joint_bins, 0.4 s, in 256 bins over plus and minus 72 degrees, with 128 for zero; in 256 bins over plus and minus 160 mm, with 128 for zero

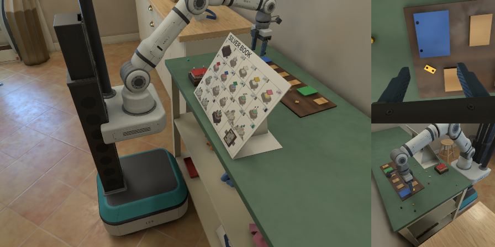R joints -6 40 66 -1 75 2, 708 63 927, 0 -1 -100, 8 -100 1, 69. Torso joints 360. Base. Camera -38 -1033 1506, 23 73 -64, 95 -31 -1

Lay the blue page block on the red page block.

128 136 120 128 128 128 160 128 128 128 128
